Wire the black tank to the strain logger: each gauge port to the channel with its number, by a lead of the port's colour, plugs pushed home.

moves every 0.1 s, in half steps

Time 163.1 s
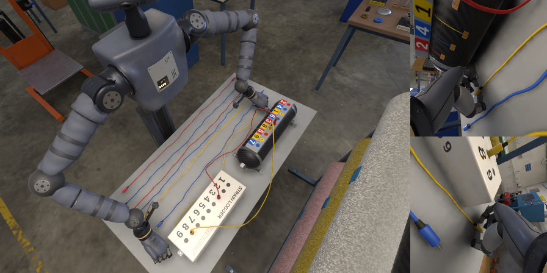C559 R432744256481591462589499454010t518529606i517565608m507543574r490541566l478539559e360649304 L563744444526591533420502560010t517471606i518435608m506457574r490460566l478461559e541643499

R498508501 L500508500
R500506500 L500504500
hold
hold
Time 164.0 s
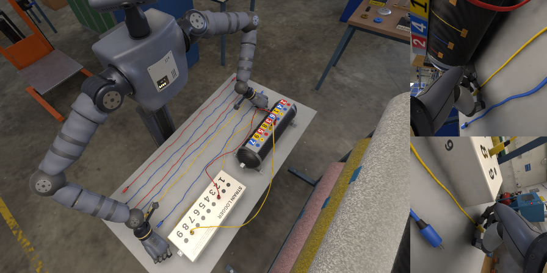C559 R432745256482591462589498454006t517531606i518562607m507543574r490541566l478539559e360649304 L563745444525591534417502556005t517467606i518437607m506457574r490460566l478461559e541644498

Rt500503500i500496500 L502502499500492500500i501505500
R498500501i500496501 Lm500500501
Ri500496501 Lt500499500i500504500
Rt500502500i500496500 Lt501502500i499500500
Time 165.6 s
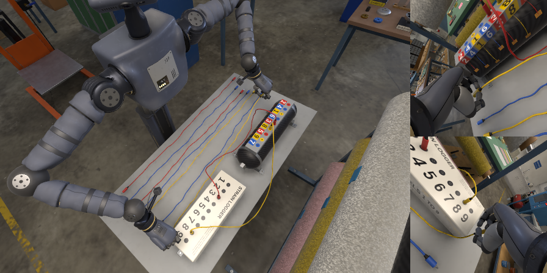C559 R447718268491598481590500456000t517537605i519554607m507543565r490540558l479540553e359634300 L559714440506599516421495561000t518465606i519443608m506457565r491459558l479459552e530623516

R564452565531496489500t501507497i501494497m500501498 L500424468478510525500t501489495i502510494r499499499l500499499
R566456569531496489500t501507497i501494497m500501499r500501499l500501499 L504430466478510525500t501491496m500499499
R566458569531496489500t500501502i500499502m499500511r500499509l500498508 L505434465478510525500t501490495m500499499r500499499
R566462569531496489500t500502502 L507438464478510525500t501495497i500507496r500499499
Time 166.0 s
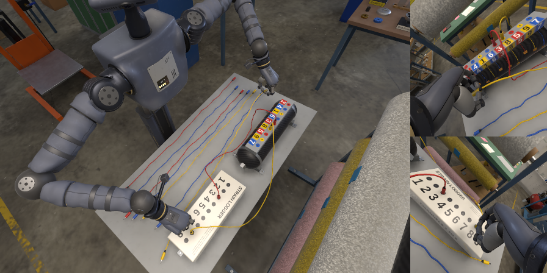C559 R462708283499600504591502459000t518540605i519551606m507544565r490541558l478540553e363637298 L559698432489599499427492568000t518464606i521443608m506455563r490459557l478458551e525618521

R565468567530496487500t500503502 L508446463477510523500t501496498i499506497
R541482542519498492500t501504498i501496498m500500502r500500502l500501502 L506468474486508515500r500498499
Rm500500497r500500497l501501497 Lt501493497i500507496
R500500500t500502498i500496498l501501497 L497500499t501495498i501506497
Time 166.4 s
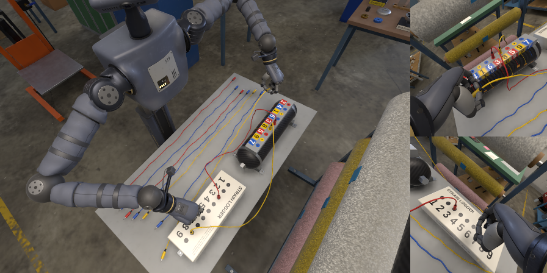C559 R471704293505598518592503461000t518541606i520552608m506543572r490540564l479539558e367642297 L560691426478597490432492573001t518465606i518443608m506455563r490457556l478458551e526618520

Rm500500497 Lt500495498
Ri500497499m500500497r500501498l500501498
Ri500498499
Ri501498499r500501498
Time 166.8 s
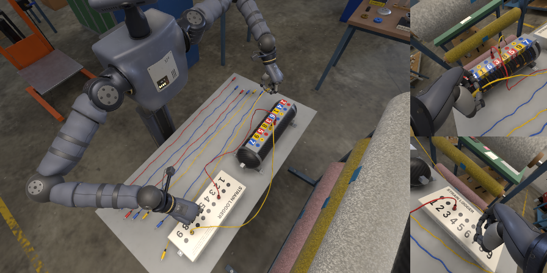C559 R471704293505598518592503461000t517540606i519551608m506544569r490541561l479540555e367642297 L560691426478597490432492573001t518465606i519443608m506455563r490457556l478458551e526618520

R499496498t500501499i500499499 L500500500
R493482493t500497499i500504499m500500501r500500501l500499501
R484474484497500499500t500491501i498511500m500499503r500499503l500500502
R471478469489500502500t500488501i498514500m500499504r500498504l500500502
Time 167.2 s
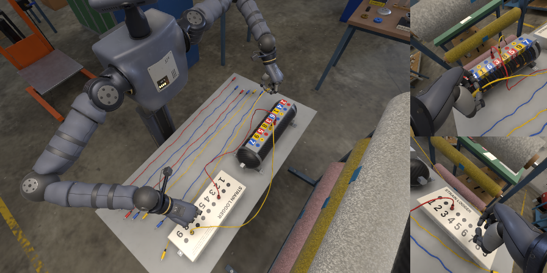C559 R468700290505599516592502461001t517535607i518558608m506543571r491540563l478540556e365639297 L560691426478597490432492573001t518465606i519443608m506455563r490457556l478458551e526618520

R458490456483498507500t500490502l500500502
R447504444477498509500t500495499m500500502r500500502l500500502
R442518436474498508500t500499499m500501502
R440528434474498508500r500501501l501499502
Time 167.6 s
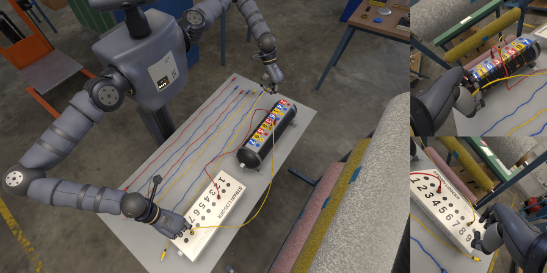C559 R457702277499600499593501462012t517528606i517566608m506543574r491540565l478540559e360630299 L560691426478597490432492573001t518465606i519443608m506455563r490457556l478458551e526618520

R442536436472498509500i500499500
R443544437472498509500i500499500l500499501
R445550441472500509500
R450558445471500510500
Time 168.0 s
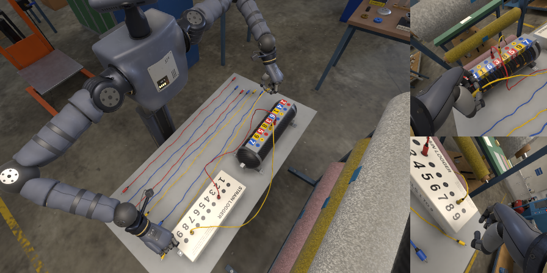C559 R444712262492597478593499463011t517528606i517566608m506543574r491540566l479539560e357627300 L560691426478597490432492573001t518465606i519443608m506455563r490457556l478458551e526618520

R455566448472498509500
R462574458474498508500
R469578468478498507500
R481574479486498505500
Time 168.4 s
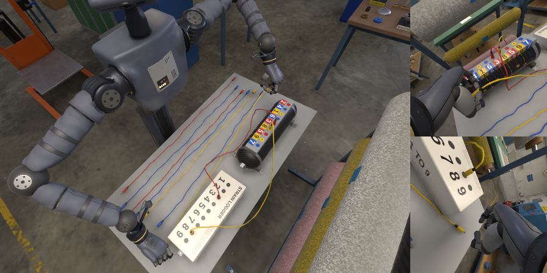C559 R436728253487591462594499465011t517528606i517566608m506543574r491540566l478539560e358635301 L560691426478597490432492573001t518465606i519443608m506455563r490457556l478458551e526618520

R489566488
R495552493
R498538497
R500518500
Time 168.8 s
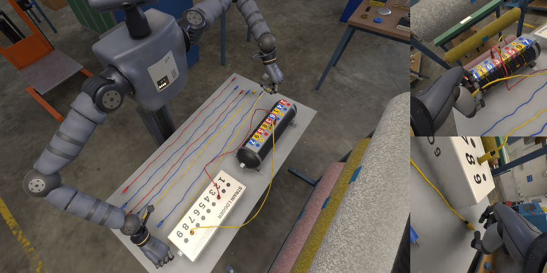C559 R435738252486591460594499465011t517528606i517566608m506543574r491540566l478539560e360644302 L560691426478597490432492573001t518465606i519443608m506455563r490457556l478458551e526618520

hold
R500498500
hold
R501504502
R504518509499498498500
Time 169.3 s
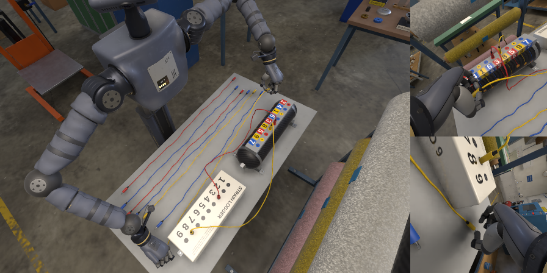C559 R435740252487591460594498465011t517528606i517566608m506543574r491540566l478539560e360645302 L560691426478597490432492573001t518465606i519443608m506455563r490457556l478458551e526618520

R506530515
R504526509498498501500
R501516502
R501512502
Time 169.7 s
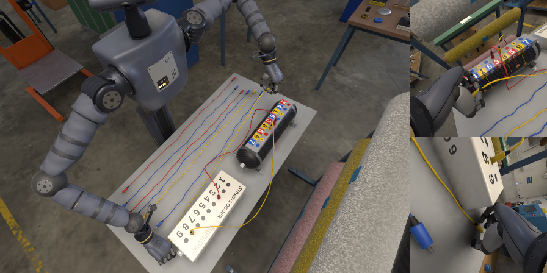C559 R436745254487590459594498466011t517528606i517566608m506543574r491540566l478539560e361650304 L560691426478597490432492573001t518465606i519443608m506455563r490457556l478458551e526618520

R500508500
hold
hold
Rt501501501i500499501
R498500501t501505500i501496500
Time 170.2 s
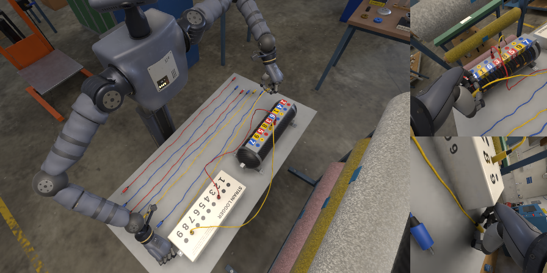C559 R436745254487590459594498466011t517528606i517565607m506543574r491540566l478539560e361651304 L560691427478597490432492573001t518465606i519443608m506455563r490457556l478458551e526618520

hold
Rt500504500i500495500 Li501506495
Ri500495500
hold
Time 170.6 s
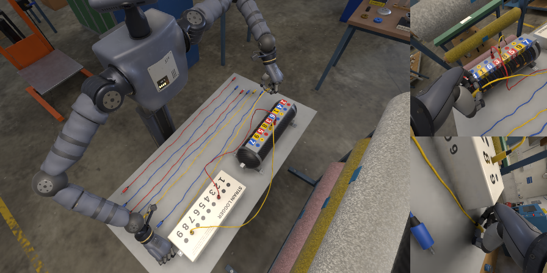C559 R436745254487590459594498466003t517534606i518559608m506543574r491540566l478539560e361651304 L560691426478597490432492573001t518465606i519443607m506455563r490457556l478458551e526618520

Rt500502500i501495500
Rt500502500i500495500
R499500498t500499500i500499500 L502498499
R499486498t501504497i501496497m500500498r499500499l501500498 L503490498
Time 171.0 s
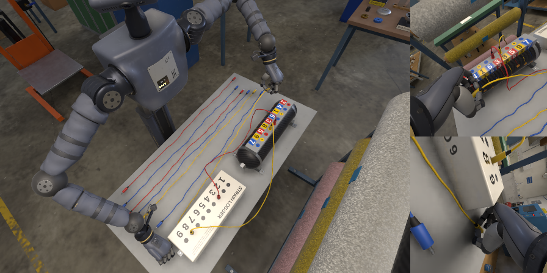C559 R436745254487590459594498466002t517533607i518557608m506543574r491540566l478539560e361650304 L560691426478597490432492573001t518465606i519443607m506455563r490457556l478458551e526618520

R503468498t502509494i502492494m500500497r500500497l501500497 L505482494
R510448500t501509495m500500497 L509478489
R515434507502500499500t500504498i500496498m500500497r500500497l501500497 L516476484
R526424521512500497500i500496498m500500497r500500497 L521476478496502505500
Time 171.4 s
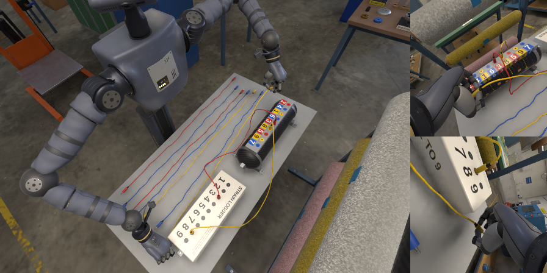C559 R438732255488591461594498466001t518534606i519557607m506543570r490540562l479539556e360643302 L563686423477597490432492573001t518465606i519443607m506455563r490457556l478458551e527619519

R538420535522500493500m500500497l501500498 L521478474491504508500
R549426547528498491500t500507497i501493497m500500497r500500497l500500498 L519482470490504510500
R554434555532498490500t501508497i502492496m500500497l500500498 L515486473489506512500
R557440563532498490500t501509496i502491495m500500497r500500497l500500498 L512488475489506512500
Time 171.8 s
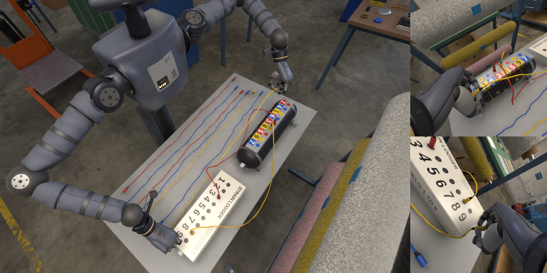C559 R448719265493597478594499467001t517535606i518557608m506544567r491540559l479539554e359633299 L566682418470594484435492576001t518465606i519443607m506455563r490457556l478458551e531621515

R561446568532500490500i502490494m500500497r499501498l500501498 L509488474488504511500
R559454569532500490500t501507497i501494498 L509490477488504511500
R562458569532498490500t501507497i501493498m500501498r499501499l500501499 L507492478489506512500
R563460571531498489500t500501503i499500503m500500510r500500508l500499507 L504494478489506512500
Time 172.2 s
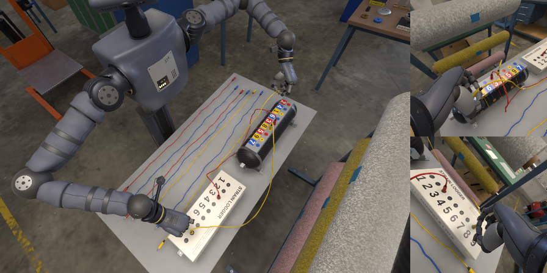C559 R463707283502600504595500468000t518540605i521550606m506544564r490541558l479540552e362635298 L567680412460589477439493579001t518465606i519443607m506455563r490457556l478458551e535623512

R563464571531500489500t500502502 L504494478489504512500
R565470570532500490500t500503501r500500507e534530489 L505496479489504512500
R566472571532498490500t501505497i501495497m500500502r500500502 L503496479489506512500
R568478572532498490500t500502498i500496498m500500497r500500497l501501498 L504498481488506511500
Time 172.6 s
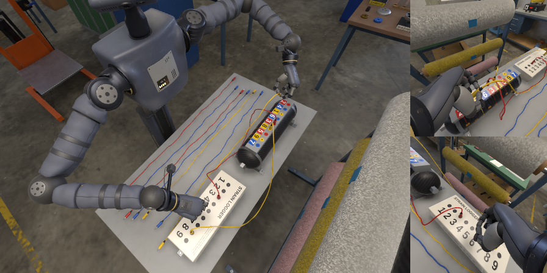C559 R478700300509596528595500468000t517541606i520551608m506543574r490540565l479539559e369642296 L568678407451582472443494582001t518465606i519443607m506455563r490457556l478458551e538625509

R570484571534500489500r500500497 L504502481488506511500
R569490569535500488500m500500497r500500497l501500497 L504506481487506513500
R571496568535500488500m500500497r500501498l500500498 L504510478487506513500
R570508564535498488500i501498499r500501498 L505516479487504513500
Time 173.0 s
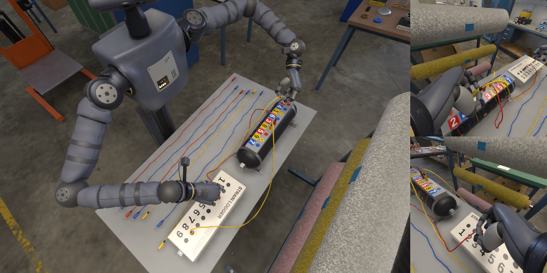C559 R492698314516586549595500469000t517540606i519551608m507543570r490540562l479539556e381654296 L568679402443575467447497585001t518465606i519443607m506455563r490457556l478458551e541629504

R566522557535498488500t501502499l500501499 L505522479489506515500
R560540546535500488500i501499499 L506534481487506513500
R553556534534500489500 L508544483487504513500
R536568521523500491500 L505550489492504510500
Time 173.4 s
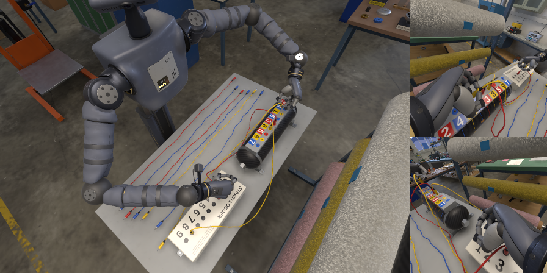C559 R505705326521568570595501470000t518540606i520551608m506543568r490541561l479540555e392668301 L569686398434565463451499587001t518465606i519443607m506455563r490457556l478458551e544635498

R523568509513500494500 L504550492496502505500e511524473
R511558502 L502542496
R503544501 L501530497499500498500
R500522500 L499516498
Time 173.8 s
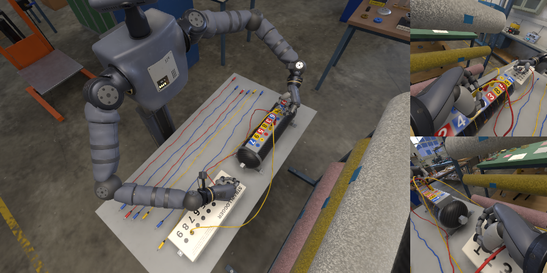C559 R509718327523563574596500470000t518540606i520551608m506543568r490541561l479540555e396675307 L570696397432563463452500588001t518465606i519443607m506455563r490457556l478458551e545640494

L498504501500500500500
R500500500
hold
hold
hold
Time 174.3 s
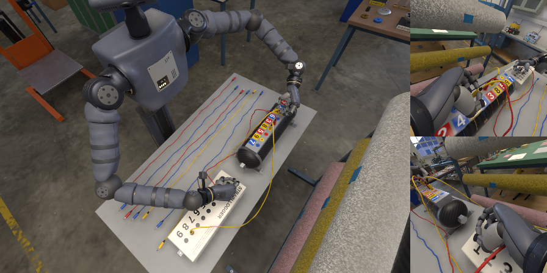C559 R509719327523563574595500470000t518540606i520551608m506543568r490541561l479540555e396676307 L570696397432563463452500588001t518465606i519443607m506455563r490457556l478458551e545640494

R496482498t500501499
R494462495t500498499i499502499m500500501r500500501l500500501 L500500500
R483448485497502502500t500493500i499509500m500500504r500499503l500499503
R468446474492504506500t500489501i498514500m500500506r500499505l500499504 L500500500
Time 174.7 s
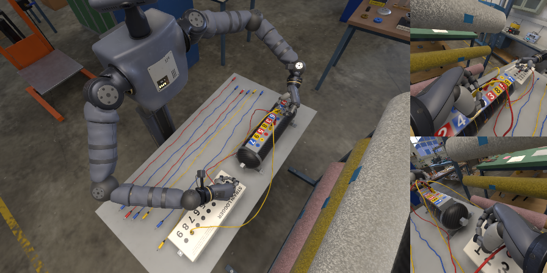C559 R507712325523564573595500469000t517537606i519554607m506543570r490541562l478540556e394672304 L570696397432563462452500588001t518465606i519443607m506455563r490457556l478458551e545640494

R447454458483508511500t500490502i498512501l501499503e449438465
R432468447477510516500t500495500l500500502e439428467
R423482441475512517500
R421494438475512517500i500499500
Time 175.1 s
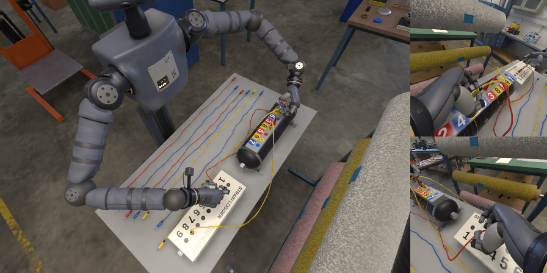C559 R493705314521577560592505462011t517529606i518566608m506543574r490540566l478539560e381658298 L570696397432563463452500588001t518465606i519443607m506455563r490457556l478458551e545640494

R423502437474512518500i500499500
R424508438474512518500
R423514441474512518500
R423516441472512516500
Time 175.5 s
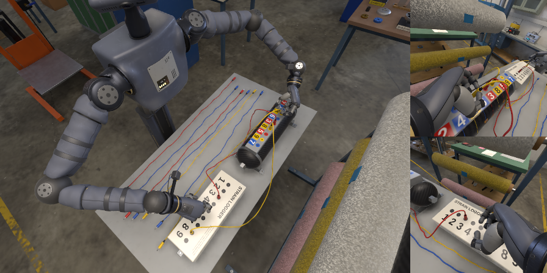C559 R476707299515590541587508452010t517529606i518565608m506543574r490540566l478539560e369645297 L570696397432563463452500588001t518465606i519443607m506455563r490457556l478458551e545640494

R425518440472514516500
R425520440472514519500
R426522441472512519500
R427524443472512519500
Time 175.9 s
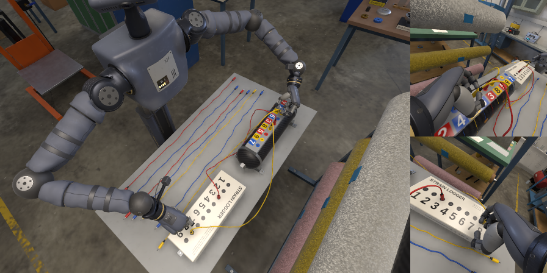C559 R459712285505598520581508441010t517529606i518565608m506543574r490540566l478539560e361635299 L570696397432563463452500588001t518465606i519443607m506455563r490457556l478458551e545640494

R431526445471514518500
R435530447471514518500
R436534449472514519500
R440538451472514519500
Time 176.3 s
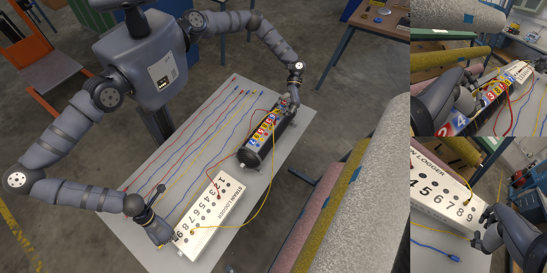C559 R444718273493600499573505432010t517529606i518565608m506543574r490540566l478539560e358631300 L570696397432563463452500588001t518465606i519443607m506455563r490457556l478458551e545640494

R447544454470514520500
R454552461471512518500
R465560470479508512500
R476564480488506508500
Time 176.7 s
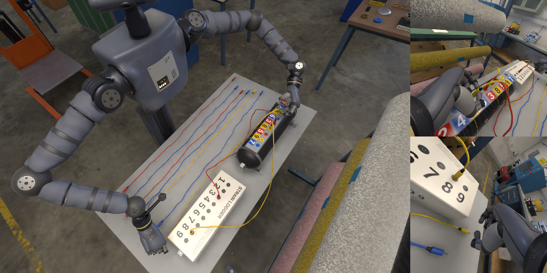C559 R434728264481596482567500426010t517529606i518565608m506543574r490540566l478539560e359638301 L570696397432563463452500588001t518465606i519443607m506455563r490457556l478458551e545640494

R488558489
R495544496
R499524498498500501500
hold
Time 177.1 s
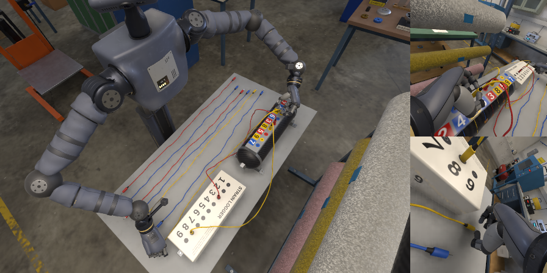C559 R431739261478595479565499424010t517529606i518565608m506543574r490540566l478539560e361646302 L570696397432563463452500588001t518465606i519443607m506455563r490457556l478458551e545640494

hold
hold
R502506506500498500500
R505514511499496498500e504506499
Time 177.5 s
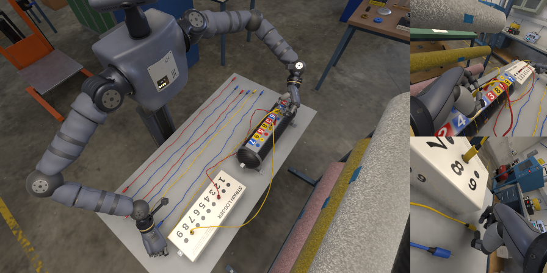C559 R431740262478595478566499425010t517529606i518565608m506543574r490540566l478539560e361646302 L570696397432563463452500588001t518465606i519443607m506455563r490457556l478458551e545640494

R506520515499496498500
R506518513500496500500
R503518508
R501514502
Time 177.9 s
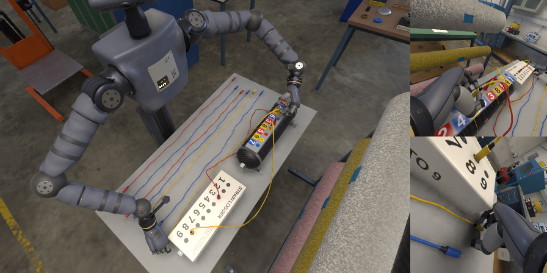C559 R432744264478595478568498427010t517529606i518565608m506543574r490540566l478539560e362649303 L570696397432563463452500588001t518465606i519443607m506455563r490457556l478458551e545640494

R500512500
R500508500
R500506500
hold
Ri500501500
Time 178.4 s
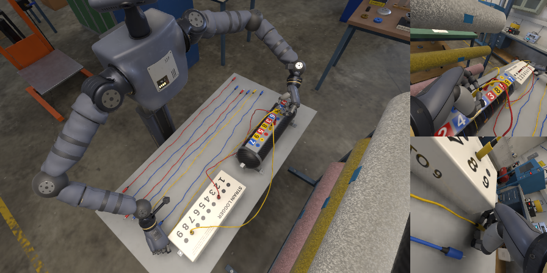C559 R432745264479595478568498426010t517529606i518565607m506543574r490540566l478539560e363650303 L570696397432563462452500588001t518465606i519443607m506455563r490457556l478458551e545640494

hold
R501502502500498500500t500504500i500496500
R500500500500488500500i500496501
R502500499498482501500t500504501i500496501
R502500499499486503500t500503500i500496500
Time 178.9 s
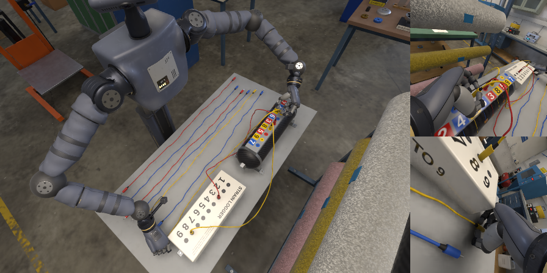C559 R433745264481595476574498432004t517533606i518561608m507543574r490540566l478539560e362649303 L570696397432563463452500588001t518465606i519443607m506455563r490457556l478458551e545640494

R501500502i500495500
Rt500502500
Rt500499500i500500501
Rt500501499i500499499m500500499r500500499l501500499
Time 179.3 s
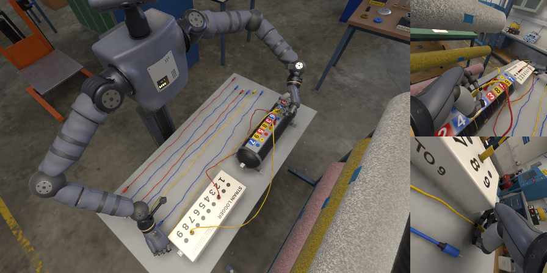C559 R433745264481595476574498433002t517533607i518558608m507543574r490540566l478539560e362648302 L570696397432563463452500588001t518465606i519443607m506455563r490457556l478458551e545640494

Rt501502498i501498498m500500497r500500497l501500497
Rt501504498i501496498
R502498503t501508496i501493496m500500497r500500497
R502494503t501512494i502489494m500500497r500500497l500500498
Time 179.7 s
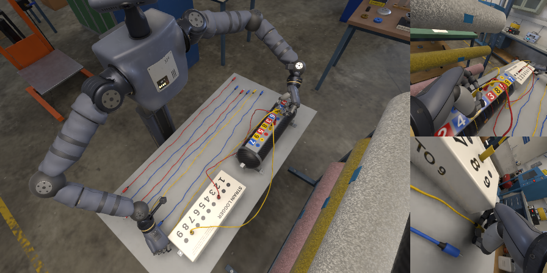C559 R433745264481595477574499433001t518535605i519557607m507543571r490540563l479539557e362648302 L570696397432563463452500588001t518465606i519443607m506455563r490457556l478458551e545640494

R503482501m500500497l500500498
R507468500t501512494i502487493m500500497r500500497l501501498
R512450499i502487493m500500497r500500497l501501498
R520436501t501507497i500491495m500500497l500501498
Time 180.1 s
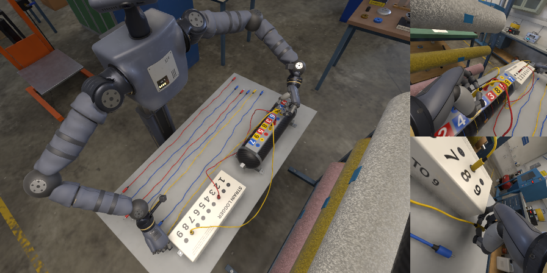C559 R435737264481595476575498433000t517536605i519557608m507544567r490540559l479540554e361644301 L570696397432563463452500588001t518465606i519443607m506455563r490457556l478458551e545640494

R531426510507498495500t501503499i498494497m500500497r500501497l500500498
R543424524516494491500i501494497m500500497l500500498
R552426537521492488500t501504499m500501498l500501498
R563432549524490486500t502506497i501494496r499501499
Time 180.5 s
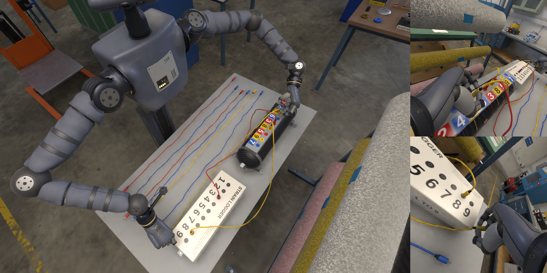C559 R445721270488598487578501437001t517534606i518556608m507544564r491541557l479541551e360636300 L570696397432563463452500588001t518465606i519443607m506455563r490457556l478458551e545640494

R564440555527490486500t502508496i502492495m500501499r499502499
R565446560527490486500t501507497i501494496m500501499
R566452561527490486500t500506497i501495497
R565456563527490486500
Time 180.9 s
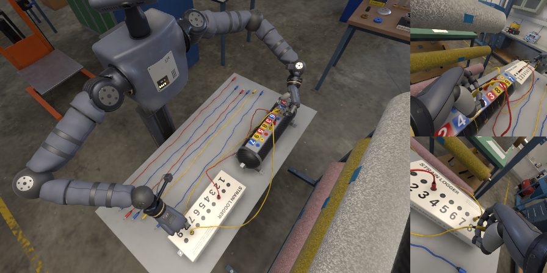C559 R460709284499600506582505444001t518534606i519556608m507545563r490542556l478542551e362636298 L570696397432563463452500588001t518465606i519443607m506455563r490457556l478458551e545640494

R565460563529490485500
R567464566529490485500
R568468567526490485500 Lt499496499
R568472567526488485500e538532491
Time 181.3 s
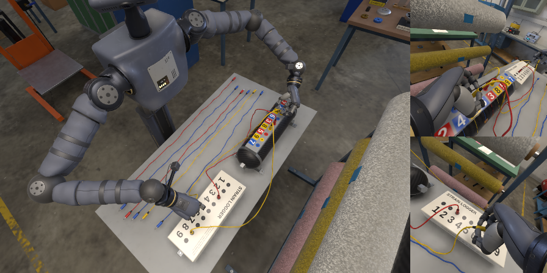C559 R475701300508596527587506452001t518534606i519557608m507545563r490543556l478542551e368643297 L570696397432563463452500588001t517465606i519443607m506455563r490457556l478458551e545640494

R568478567529488485500e542534491
R570482566530490484500
R571490565532490483500
R570496564532488483500
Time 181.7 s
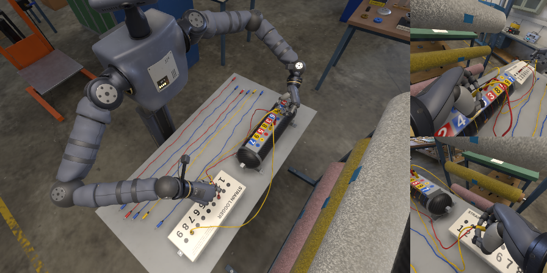C559 R490698315516586549592506461001t518534606i519557608m507545563r490543556l478542551e378652296 L570696397432563463452500588001t517465606i519443607m506455563r490457556l478458551e545640494

R567508559530488484500
R564522551529488482500
R557542541529488482500
R549558532529490485500i501494496
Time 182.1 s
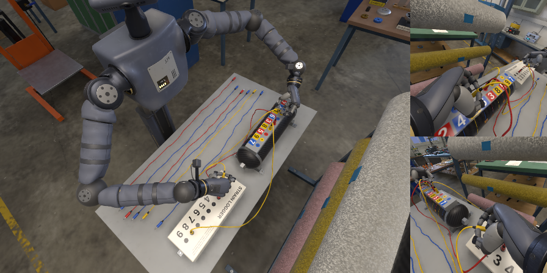C559 R504704327519570569596502471001t518534606i519557608m507545563r490543556l478542551e390664299 L570696397432563463452500588001t517465606i519443607m506455563r490457556l478458551e545640494

R534566518522494490500t501508496i502492495
R522566507512496492500t501509496i502491495
R508558502t501511495i502490494 Li501506497
R503542501t501512494i502489493 Lt501495498
